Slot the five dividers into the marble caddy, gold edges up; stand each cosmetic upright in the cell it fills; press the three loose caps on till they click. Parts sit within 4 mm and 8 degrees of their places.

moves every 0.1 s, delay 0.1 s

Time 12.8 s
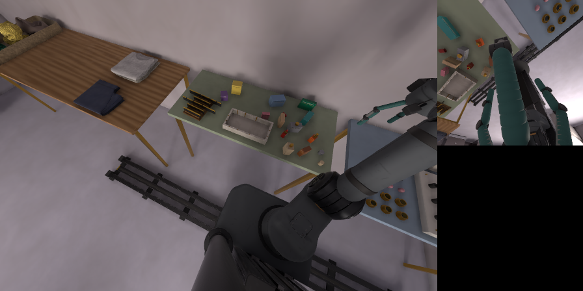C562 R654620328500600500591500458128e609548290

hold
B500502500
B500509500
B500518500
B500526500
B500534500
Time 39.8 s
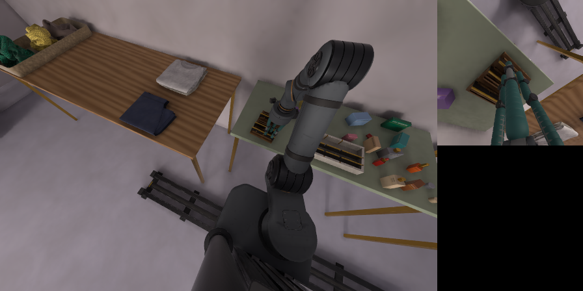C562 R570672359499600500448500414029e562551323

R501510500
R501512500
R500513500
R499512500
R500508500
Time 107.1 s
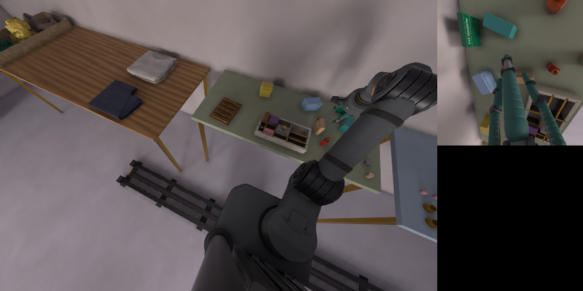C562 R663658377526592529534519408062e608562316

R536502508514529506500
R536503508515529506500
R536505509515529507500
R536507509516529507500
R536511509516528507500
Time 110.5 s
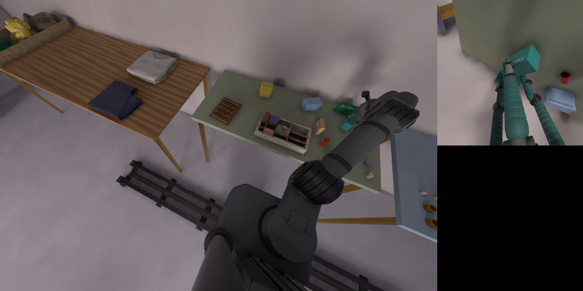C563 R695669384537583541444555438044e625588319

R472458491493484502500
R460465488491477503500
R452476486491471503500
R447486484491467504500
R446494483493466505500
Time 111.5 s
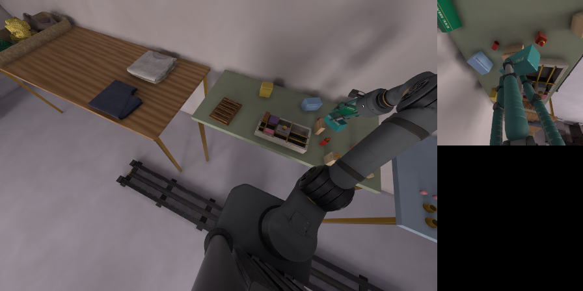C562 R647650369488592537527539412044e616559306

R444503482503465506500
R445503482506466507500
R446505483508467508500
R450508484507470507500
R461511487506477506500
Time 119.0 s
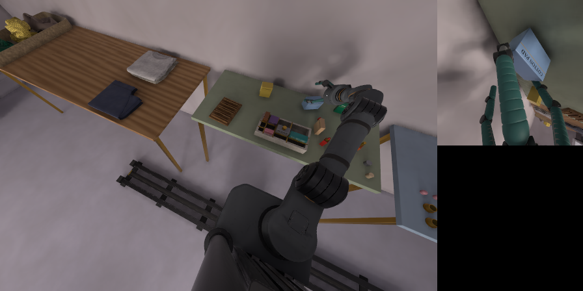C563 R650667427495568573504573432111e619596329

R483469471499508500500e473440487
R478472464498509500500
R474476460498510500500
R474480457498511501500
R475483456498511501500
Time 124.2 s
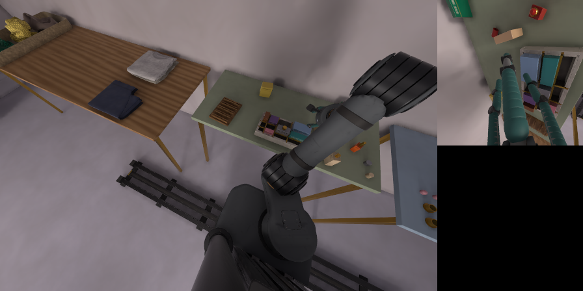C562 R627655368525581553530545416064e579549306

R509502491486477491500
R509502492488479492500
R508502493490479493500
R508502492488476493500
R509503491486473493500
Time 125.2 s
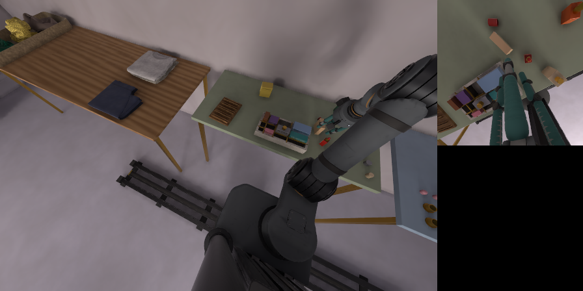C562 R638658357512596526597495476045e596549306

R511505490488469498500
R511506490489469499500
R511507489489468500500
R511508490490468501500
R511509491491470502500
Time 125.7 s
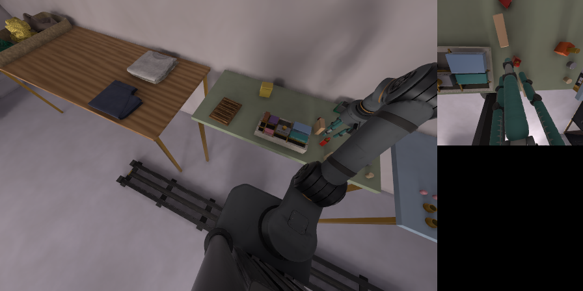C562 R644661352504600509593494537045e606555309

R509511493493476502500
R506511495496484501500
R502507497498491500500
R500502499499497500500
hold
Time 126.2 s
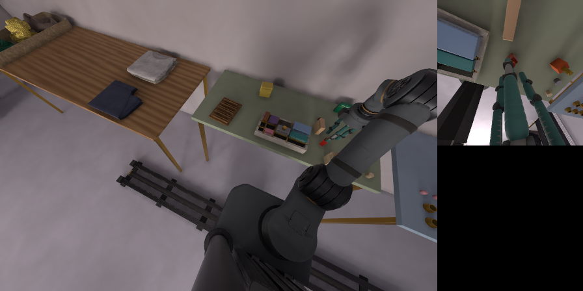C562 R647666349500600500575501566045e613561312

hold
R501503500
R501507500
R501510500
R501513500
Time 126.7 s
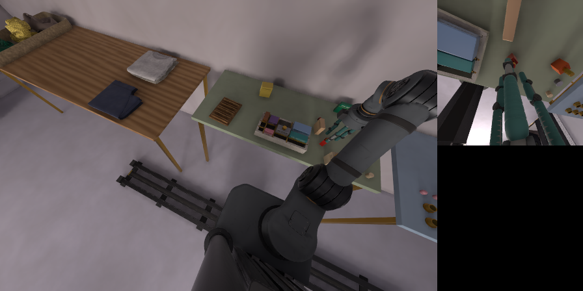C562 R648668349499600499576501565045e613562312

R500515500
R500516500
R500516500
R500514500
R500508501
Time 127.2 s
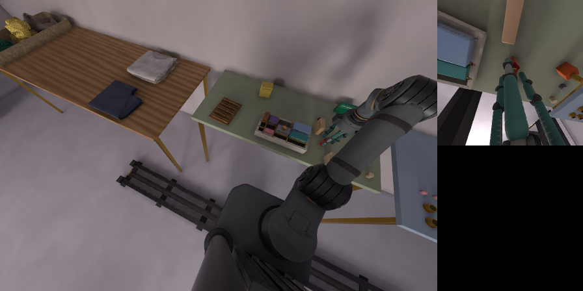C562 R648676349499600499576501565045e615566315

R500504501500500500477
hold
R500501500
hold
hold
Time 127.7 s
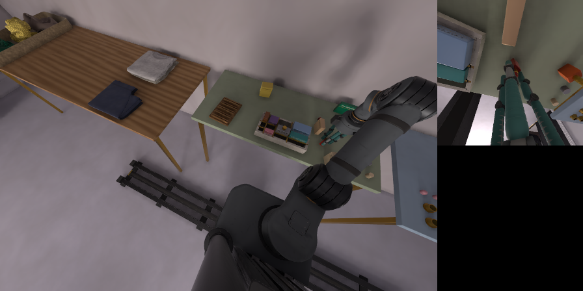C562 R648678349499600499576501565029e616567315

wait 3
R500500500500500500504
hold
hold
R500492500
R500485500500497500500
R499485499500489500500
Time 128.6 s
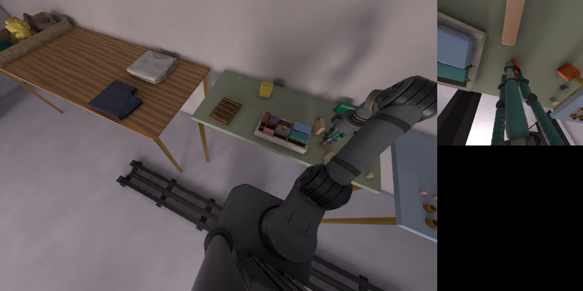C563 R648676349499600499575501566028e616567315

R499490498500480500500
R500499499500476500500
R499506499500476500500
R499508499500480500500
R499506499500484500500
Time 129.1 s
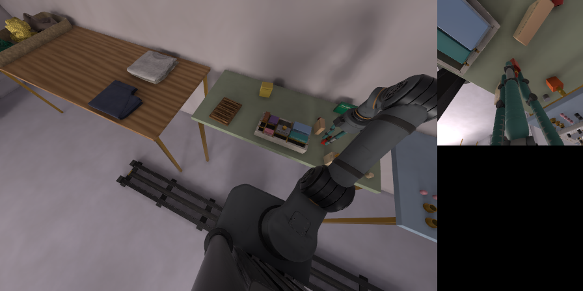C562 R647674348500600499546501589028e615565313

R500503500500491500500
hold
hold
hold
R500503500
R500506500499500500500
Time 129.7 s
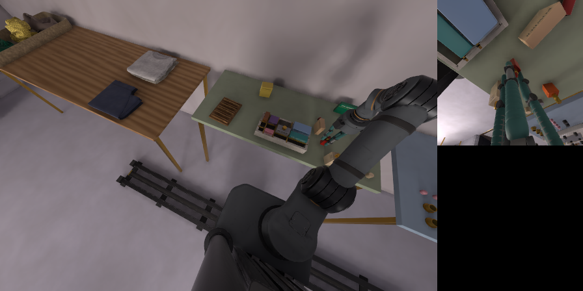C562 R647675348500600499535501594028e616565314

R500507500
R500506500
hold
hold
hold
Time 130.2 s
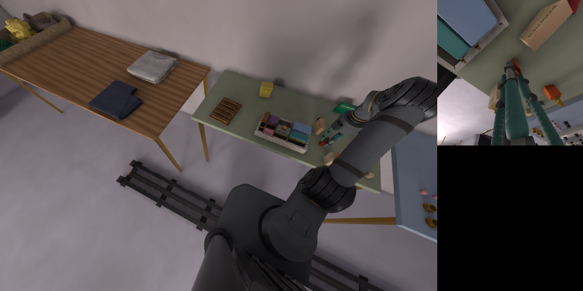C562 R647678348500600499535501594028e617567315

R500500500500500500510
R500500500500500500508
hold
hold
hold
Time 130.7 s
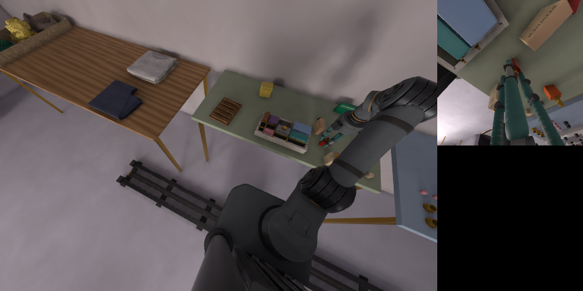C562 R647678348500600499535501594036e617567315

hold
R500493500
R500485500
R500478500
R500476500500499500509
R500480499
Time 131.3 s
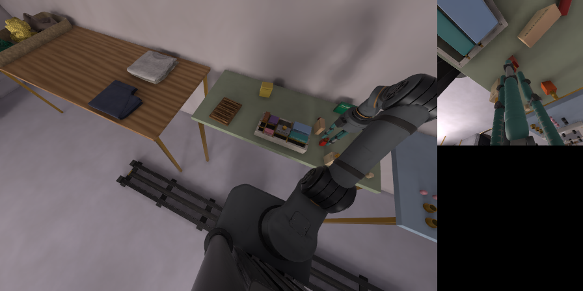C562 R647671348500600499535501594036e615564313

R500487499501498500500
R500494500
hold
R500500500
hold
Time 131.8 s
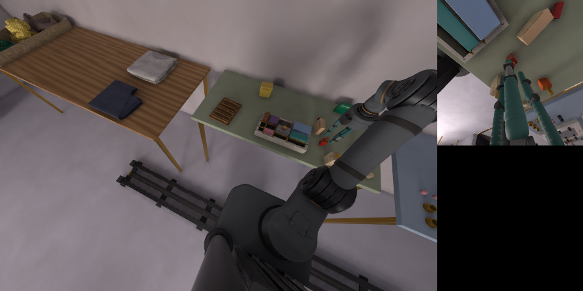C562 R647666348500600500533500594038e613561311

hold
hold
R500503500500501501500
R500507500500502501500
R500514500500502500500
R500519500
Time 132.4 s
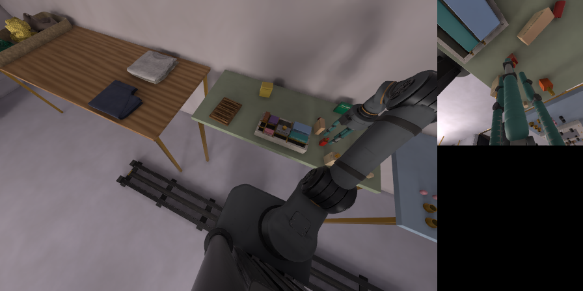C562 R647667348499600500535501594045e614562311

R500522500
R500521500
R500514500
R500505500500500500477
R500501500
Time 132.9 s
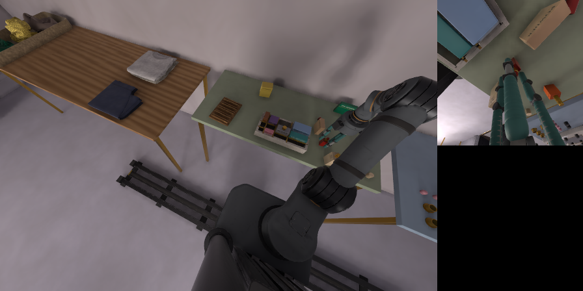C562 R647677348499600499535501594045e617566314

R500501500
hold
hold
hold
hold
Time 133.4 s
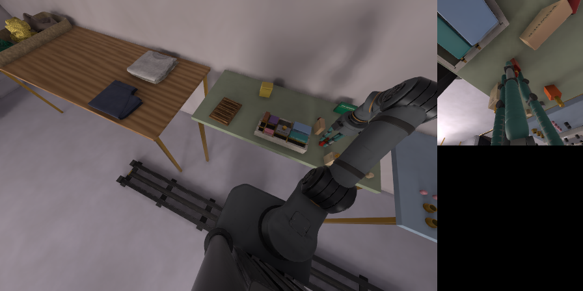C562 R647678348499600499535501594028e617567314

hold
R500500500500500500504
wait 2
R500489500
R499477500500501500500
R493465501500504500500
R486458503500507500500
R475458507499513500500
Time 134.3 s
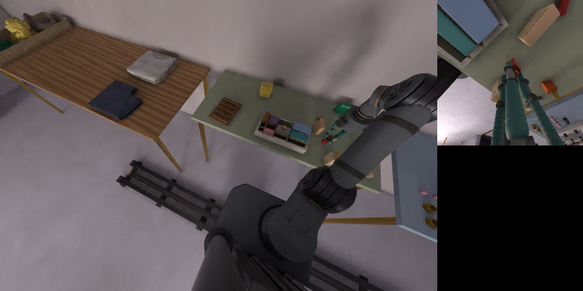C562 R646669348500600500538500593028e614562311

R465463509499519500500
R457472511499523500500
R452480512500525501500
R449487513500527501500
R448492513500528501500
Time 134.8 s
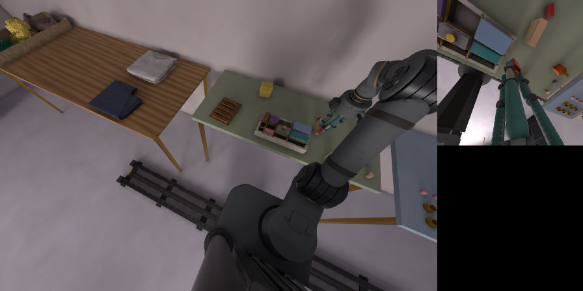C562 R627651353500600500568500573028e597551309

R448495513500528501500
R448496513500528501500
R448496514500529501500
R448497514500529500500
R448498513500528500500
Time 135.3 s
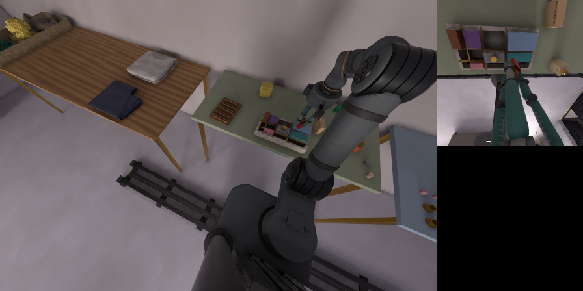C562 R598647360500600500596500528028e578547311

R449499513500528501500
R449503513500529501500
R450509513500528500500
R455518512501524500500
R462525510501521501500
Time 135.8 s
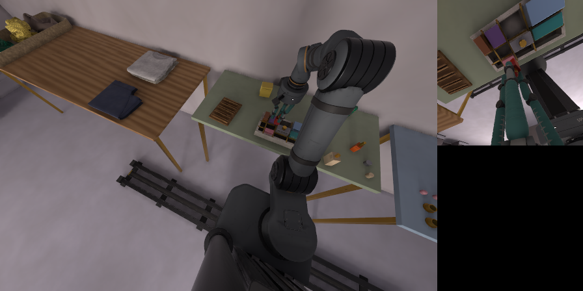C562 R570649367500600500597499475028e561547316

R476527506501514501500
R489524503501506500500
R497514500501502500500
R500504500
hold
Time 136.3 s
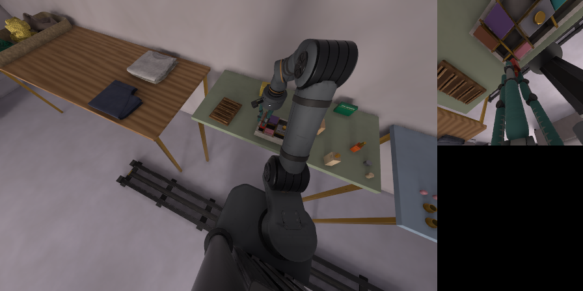C563 R559661370500600500589500454028e554551323

hold
hold
R500503500
R500507500
R500511500
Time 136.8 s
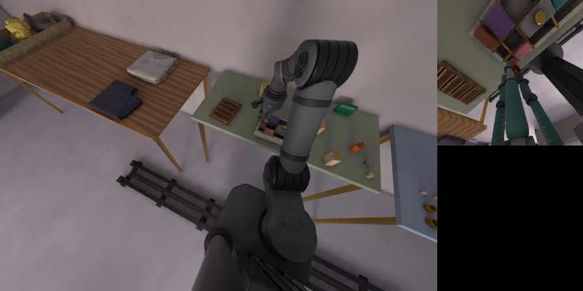C562 R559662370500600501589500454028e555551324

R500514501
R499513501
R499512500
R500512500
R501515499
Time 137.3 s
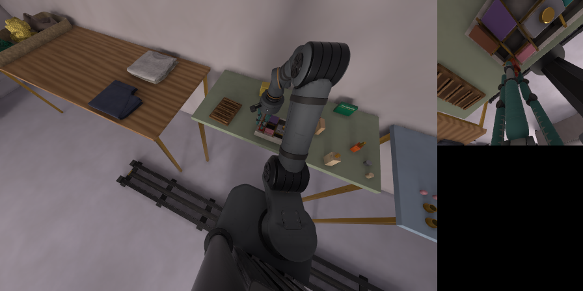C562 R559668370500600500589500454028e555553327

R500516500
R500514500
R500508500
R500503500
hold
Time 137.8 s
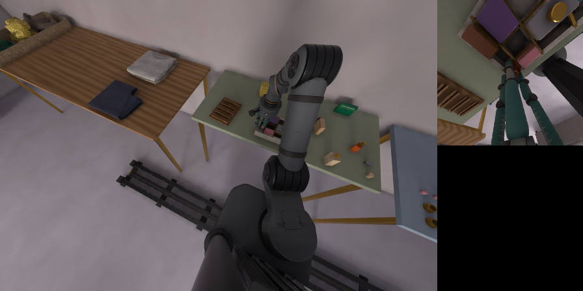C562 R559675370500600501589500454028e555557331

hold
R500500500500500500510
R500500500500500500508
hold
hold
hold
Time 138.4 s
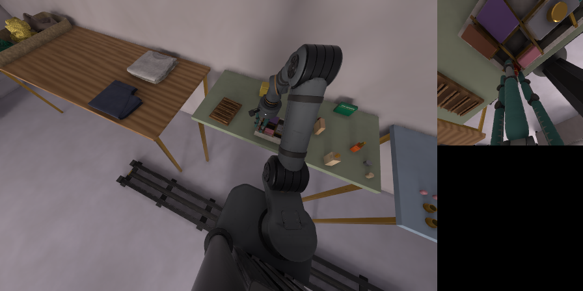C562 R559675370500600501589500454036e555557331

hold
R500489500
R501478501500500500540
R502468506502502500540
R503463514504506500540
R507466528507512499540
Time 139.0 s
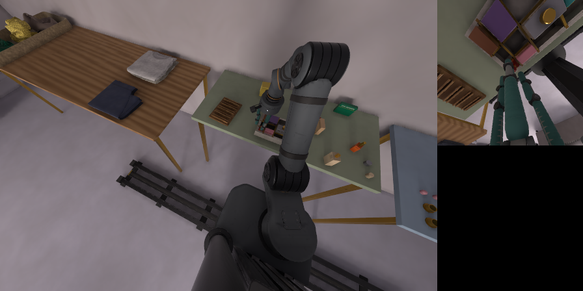C562 R559667372500600502588501453043e555553327

R511473541510518499540
R513483548513522500540
R514491552515523501500
R514496554516523502500
R514500554516523503500
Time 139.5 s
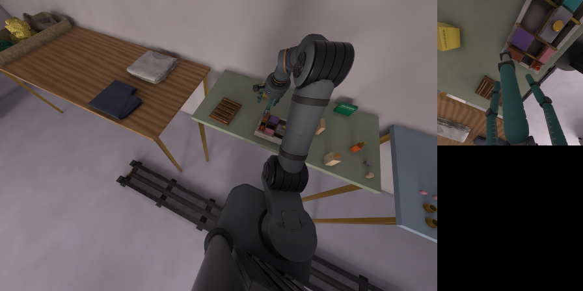C562 R565654393504598521568512428087e555553326

R514501554517523504500
R514502554518522505500
R514502554518521506500
R515502554518521507500
R514503554519520508500
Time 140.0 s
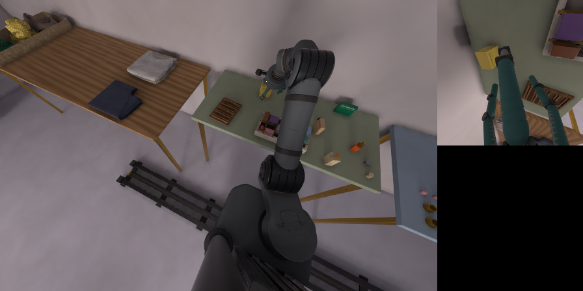C562 R573654422510589545531540414100e556563336

R514504553519519510500
R513505551519518510500
R513508547518516510500
R508511536514511508500
R507511523509507505500
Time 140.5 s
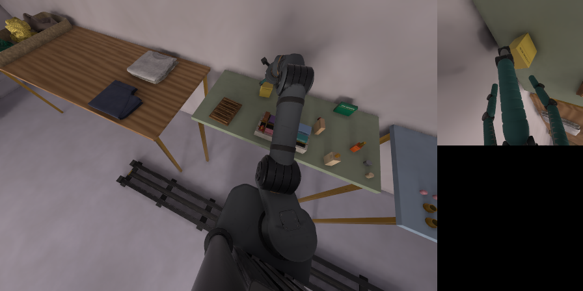C562 R580657449515573566492568427100e558581347

R503507511505504502500
hold
R499500501
hold
hold
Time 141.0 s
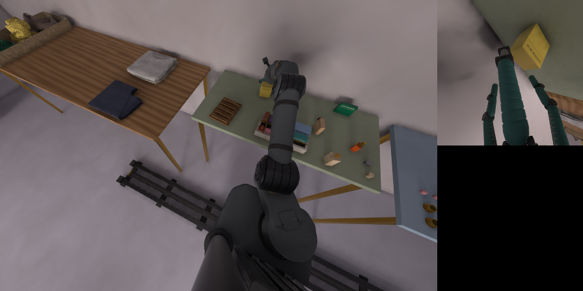C562 R582660455517569571484573433100e558588349

hold
hold
R500503499
R500507499
R500512500
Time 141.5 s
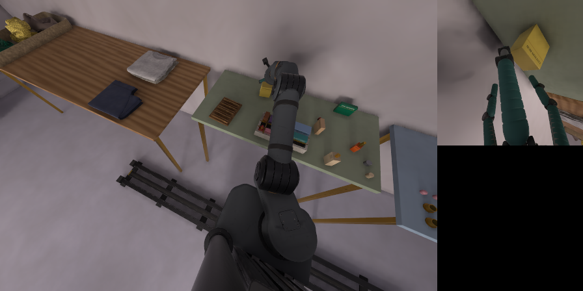C562 R582661455517569571484573433100e558588349

R500514500
R500510500
R500504500500500500478
R500501500
hold
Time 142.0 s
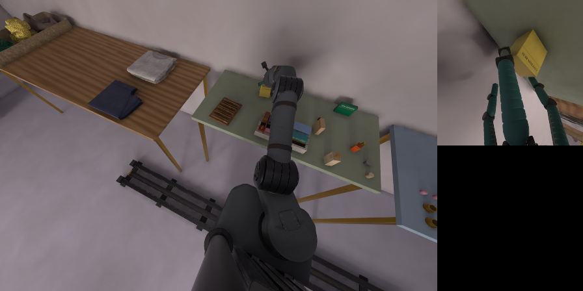C562 R581666455517569571484573433095e558591350

R500501500
hold
hold
R501491498
R502482494500500500504
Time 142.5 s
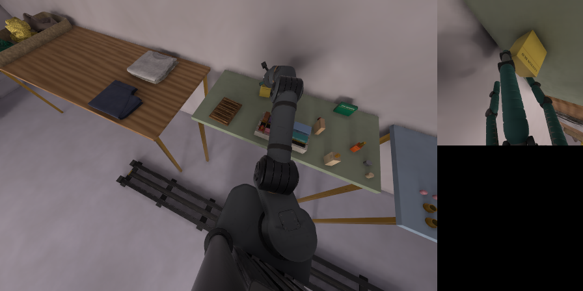C562 R581666455517569571484573433083e558591350

R504475481500502500500
R507475468500503500500
R509477459500503500500
R511481455499504500500
R513484453498504501500
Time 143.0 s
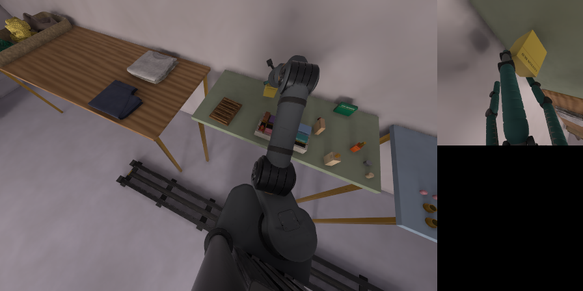C562 R585654440520568571482574435083e557574342

R511485452498504501500
R512486452499504500500
R511486452499504500500
R511487452499504500500
R512488451499505500500
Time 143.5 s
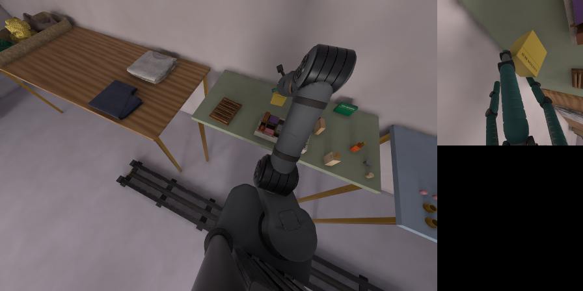C562 R591645414525568569477573436083e558555325

R513489451499505500500
R512492452499504500500
R512498453499504501500
R511503457499504500500
R508510469500503500500
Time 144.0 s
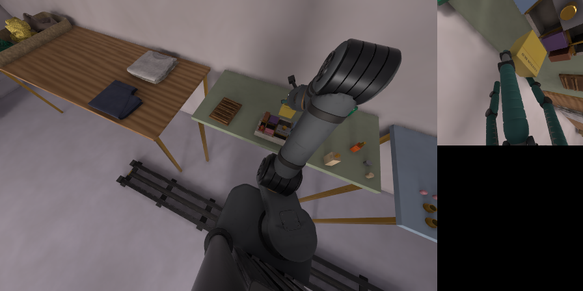C562 R597641388530568567472573438083e558544308

R504515483
R502512494499501500500
hold
hold
hold
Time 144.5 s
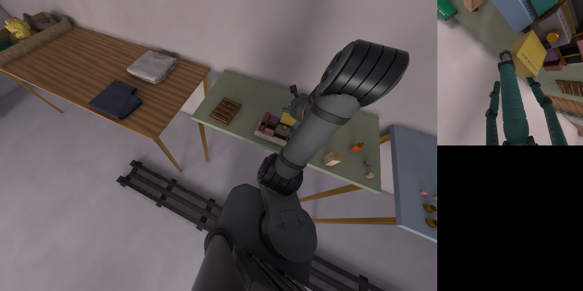C562 R599646381532568566470573438083e560544307

R500500500
R500501500
R500503499
R500506499500500499500
R500512500e500508510
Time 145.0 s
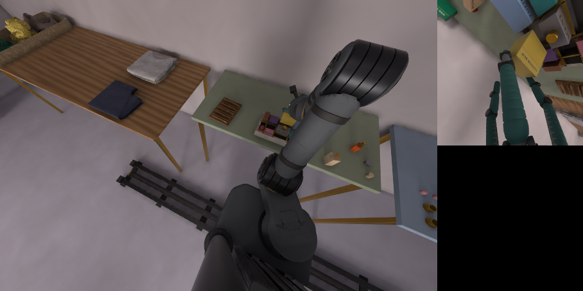C562 R599646381532568566471573439083e560544308

R500516500e501511512
R499517500e503512512
R500516500e503512511
R500514500e501510508
R500512499
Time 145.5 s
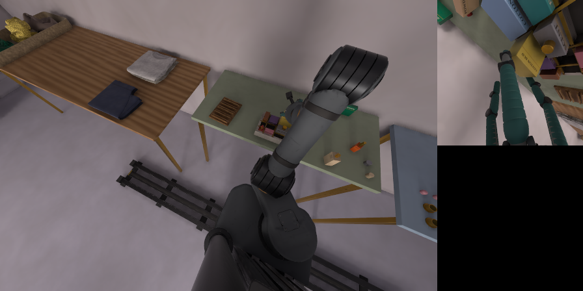C562 R599655381532568566471573438083e562550314

R500512499
R500514500
R500515500
R500514500
R500508500
